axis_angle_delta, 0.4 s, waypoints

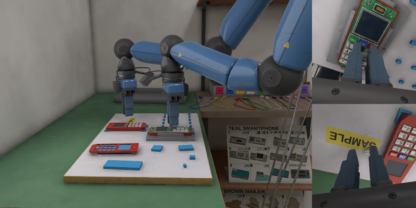R 599 -173 60, 0 0 -100, -46 89 0, 20. L 428 -40 67, 0 0 -100, 27 -96 0, 12. Base. Camera 385 833 322, 11 -97 -22, -99 -10 -3

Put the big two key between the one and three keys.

right position: 0.3 0.9 -1.0; rotation: 0.31 -0.36 -0.88 0.6
left position: 0.2 0.5 -0.4; rotation: 0.00 0.00 -1.00 13.9; gripper: 0.9
base: 0.0 0.0 0.0
